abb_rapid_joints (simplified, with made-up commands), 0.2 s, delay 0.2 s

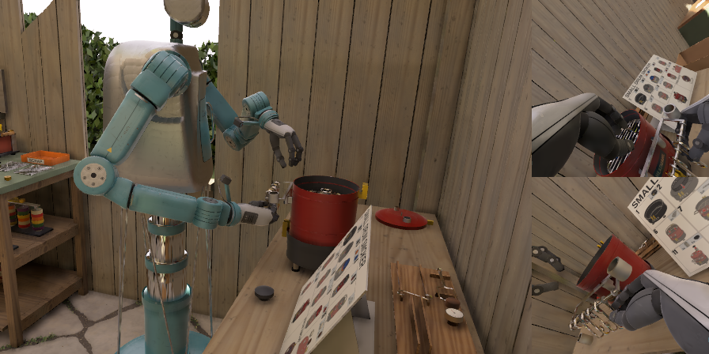R joints -34 20 6 114 107 -30 10, 324 -200 985, 35 94 -4, 89 -34 -30, 1, tips 15 39 124, 21 56 125, 4 55 125. L joints 41 -1 -62 112 12 -75 27, 376 -163 1107, 23 -26 -94, -60 72 -35, 21, tips 15 -29 125, 21 -64 125, 4 -65 125. Torso joints 439. Base. Camera 227 -1362 1401, 7 96 -27, 100 -6 6
T_ROB_R: MoveAbsJ [-33.8,20.4,6.0,113.6,106.6,-30.0,9.9], v10, fine, tool0;
T_ROB_R: g_MoveTo 1.5;
T_ROB_R: Set_thumb [15.1,39.0,124.0];
T_ROB_R: Set_index [20.8,55.5,125.5];
T_ROB_R: Set_middle [3.7,55.4,125.3];
T_ROB_L: MoveAbsJ [40.7,-1.2,-62.2,112.0,12.5,-74.6,27.0], v10, fine, tool0;
T_ROB_L: g_MoveTo 20.6;
T_ROB_L: Set_thumb [14.9,-28.8,124.5];
T_ROB_L: Set_index [21.3,-64.4,125.0];
T_ROB_L: Set_middle [3.7,-64.6,125.1];
Set_torso [439.5];
Set_base [0.0,0.0,0.0];

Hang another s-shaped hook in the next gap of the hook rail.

T_ROB_R: MoveAbsJ [-33.8,20.6,5.9,113.5,105.9,-29.6,9.7], v20, fine, tool0;
T_ROB_R: g_MoveTo 0.0;
T_ROB_R: Set_thumb [15.6,42.2,123.1];
T_ROB_R: Set_index [20.5,53.6,124.9];
T_ROB_R: Set_middle [3.8,54.2,124.7];
T_ROB_L: g_MoveTo 20.5;
T_ROB_L: Set_thumb [15.1,-29.1,123.7];
T_ROB_L: Set_index [21.3,-64.5,125.0];
T_ROB_L: Set_middle [3.7,-64.6,125.0];
Set_base [0.0,-0.1,0.0];
